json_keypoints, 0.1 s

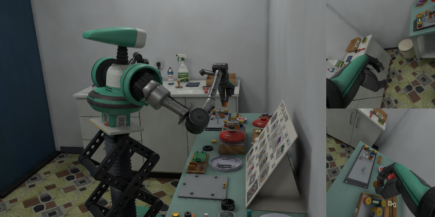R 510 -232 170, -2 -1 -100, 84 54 -3, 20, tips 15 30 124, 24 65 125, 6 66 125, -11 43 56, -22 42 51. L 431 365 192, 0 1 -100, -100 9 0, 30, tips 15 -24 125, 24 -69 126, 6 -69 125, -10 -41 66, -21 -39 59. Base. Camera -628 -1562 648, 48 83 -28, 86 -51 -7
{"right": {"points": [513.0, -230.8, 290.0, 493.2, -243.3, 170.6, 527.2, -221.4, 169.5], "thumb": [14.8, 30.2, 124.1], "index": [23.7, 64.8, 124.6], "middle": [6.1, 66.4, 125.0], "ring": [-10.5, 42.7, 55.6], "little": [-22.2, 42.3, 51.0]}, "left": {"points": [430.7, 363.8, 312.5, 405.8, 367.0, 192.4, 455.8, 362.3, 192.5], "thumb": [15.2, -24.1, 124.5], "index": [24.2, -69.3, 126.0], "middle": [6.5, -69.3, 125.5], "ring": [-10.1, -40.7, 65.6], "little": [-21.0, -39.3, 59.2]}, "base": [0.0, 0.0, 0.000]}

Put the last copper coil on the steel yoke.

{"right": {"points": [541.4, -177.7, 292.6, 530.7, -187.7, 172.9, 548.9, -169.6, 172.5], "thumb": [14.6, 42.6, 120.0], "index": [23.5, 61.6, 124.0], "middle": [5.9, 58.3, 122.1], "ring": [-10.7, 43.0, 55.2], "little": [-21.9, 42.3, 51.0]}, "left": {"points": [430.5, 364.0, 312.4, 405.7, 366.9, 192.4, 455.7, 362.3, 192.4], "thumb": [15.0, -24.1, 124.5], "middle": [6.5, -69.2, 125.5], "ring": [-10.2, -40.7, 65.4], "little": [-21.4, -39.3, 58.5]}, "base": [0.0, 0.1, 0.000]}
